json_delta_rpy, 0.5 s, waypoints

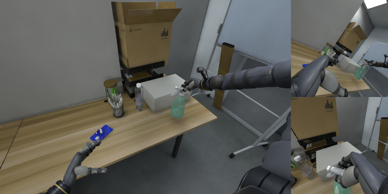R 609 -500 280, 44 51 -74, 78 -62 3, 16, tips 15 31 124, 20 61 125, 4 61 125, -12 61 121, -27 62 109. L 424 32 218, 7 -98 -21, -98 -2 -22, 96, tips 15 12 123, 21 -106 124, 4 -106 125, -13 -107 122, -28 -104 102. Camera 129 -36 710, 72 -32 -62, -41 -91 0

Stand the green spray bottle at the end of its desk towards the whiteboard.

{"right": {"position": {"x": 3.7, "y": -106.2, "z": -25.1}, "rotation": {"roll": -1.1, "pitch": -0.5, "yaw": -16.8}, "grip": 0.01, "thumb": {"thumb_x": 1.9, "thumb_y": 21.0, "thumb_z": -7.7}, "index": {"index_x": -0.2, "index_y": -12.6, "index_z": -4.4}, "middle": {"middle_x": -0.4, "middle_y": -7.1, "middle_z": -3.4}, "ring": {"ring_x": 0.2, "ring_y": -2.3, "ring_z": -0.8}, "little": {"little_x": -0.3, "little_y": -0.7, "little_z": -0.4}}, "left": {"position": {"x": -0.2, "y": 0.4, "z": 0.1}}}
